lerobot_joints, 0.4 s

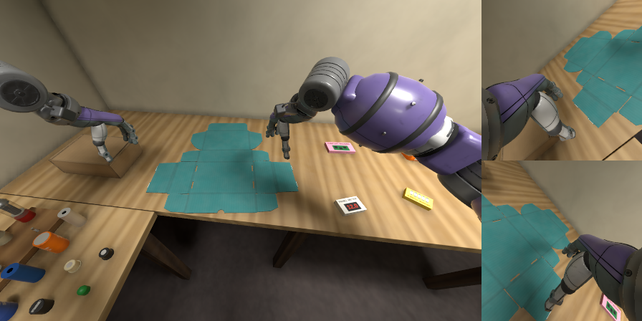R joints 97 42 -65 107 58 -83 43, 541 -114 157, -8 -3 -100, 96 28 -9, 96, tips 15 -12 123, 21 106 124, 4 106 125, -13 107 122. L joints -12 116 24 104 99 -40 15, 509 344 167, -10 4 -99, -96 26 10, 73, tips 15 -4 125, 21 -92 126, 4 -93 125, -12 -93 122. Torso joints 441. Base. Head 0 46. Camera 163 0 476, 69 0 -72, 0 -100 0
{"right_j1.pos": 96.5, "right_j2.pos": 41.8, "right_j3.pos": -65.3, "right_j4.pos": 107.4, "right_j5.pos": 57.9, "right_j6.pos": -82.7, "right_j7.pos": 43.3, "right_grip.pos": 100, "right_thumb_x.pos": 15.0, "right_thumb_y.pos": -12.0, "right_thumb_z.pos": 123.1, "right_index_x.pos": 21.1, "right_index_y.pos": 105.7, "right_index_z.pos": 124.2, "right_middle_x.pos": 4.0, "right_middle_y.pos": 106.3, "right_middle_z.pos": 125.3, "right_ring_x.pos": -12.5, "right_ring_y.pos": 106.7, "right_ring_z.pos": 121.6, "left_j1.pos": -11.5, "left_j2.pos": 115.9, "left_j3.pos": 23.9, "left_j4.pos": 104.5, "left_j5.pos": 98.5, "left_j6.pos": -40.5, "left_j7.pos": 14.8, "left_grip.pos": 76, "left_thumb_x.pos": 15.3, "left_thumb_y.pos": -4.2, "left_thumb_z.pos": 124.6, "left_index_x.pos": 20.9, "left_index_y.pos": -91.7, "left_index_z.pos": 125.6, "left_middle_x.pos": 4.1, "left_middle_y.pos": -92.8, "left_middle_z.pos": 125.3, "left_ring_x.pos": -12.4, "left_ring_y.pos": -92.6, "left_ring_z.pos": 121.6, "t1.pos": 441.2, "forward.pos": 0.0, "left.pos": 0.0, "turn_left.pos": 0.0, "pan.pos": -0.1, "tilt.pos": 46.1}

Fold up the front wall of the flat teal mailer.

{"right_j1.pos": 90.1, "right_j2.pos": 46.2, "right_j3.pos": -65.5, "right_j4.pos": 95.3, "right_j5.pos": 62.9, "right_j6.pos": -70.0, "right_j7.pos": 21.6, "right_grip.pos": 100, "right_thumb_x.pos": 14.9, "right_thumb_y.pos": -12.0, "right_thumb_z.pos": 123.1, "right_index_x.pos": 21.1, "right_index_y.pos": 105.6, "right_index_z.pos": 124.2, "right_middle_x.pos": 3.9, "right_middle_y.pos": 106.3, "right_middle_z.pos": 125.3, "right_ring_x.pos": -12.6, "right_ring_y.pos": 106.7, "right_ring_z.pos": 121.6, "left_j1.pos": -37.5, "left_j2.pos": 130.1, "left_j3.pos": 36.4, "left_j4.pos": 87.4, "left_j5.pos": 110.8, "left_j6.pos": -31.3, "left_j7.pos": 1.0, "left_grip.pos": 78, "left_thumb_x.pos": 15.3, "left_thumb_y.pos": -1.7, "left_thumb_z.pos": 124.8, "left_index_x.pos": 21.0, "left_index_y.pos": -91.3, "left_index_z.pos": 125.6, "left_middle_x.pos": 4.1, "left_middle_y.pos": -91.8, "left_middle_z.pos": 125.3, "left_ring_x.pos": -12.5, "left_ring_y.pos": -92.2, "left_ring_z.pos": 121.6, "t1.pos": 441.2, "forward.pos": 0.0, "left.pos": 0.0, "turn_left.pos": 0.0, "pan.pos": 0.0, "tilt.pos": 46.1}
